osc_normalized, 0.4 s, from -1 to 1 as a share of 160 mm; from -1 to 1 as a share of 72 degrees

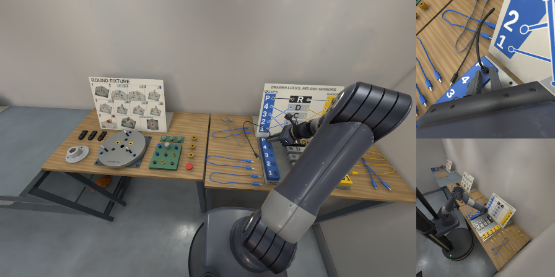R 523 -152 58, 32 53 -78, 86 -52 0, 20. Base. Camera 17 157 662, 63 4 -78, 6 -100 0

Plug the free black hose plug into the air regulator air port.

[-0.006, -0.013, 0.052, 0.000, 0.000, 0.000, 0.64, 0.000, 0.000, 0.000]
